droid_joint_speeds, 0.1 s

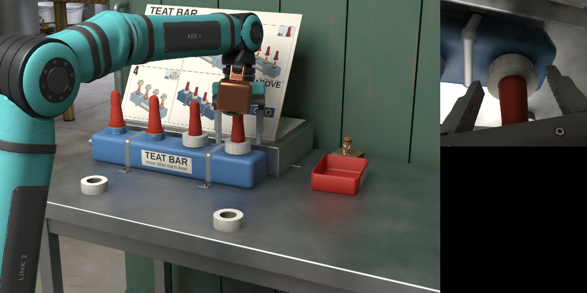R joints 3 11 86 -8 95 146, 721 -70 99, -21 -12 -97, 51 -86 0, 74. Camera -518 -839 583, 79 52 -32, 55 -84 -1

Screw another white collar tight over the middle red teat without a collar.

[-0.03, -0.02, -0.09, -0.07, 0.06, -0.37, 0.33]
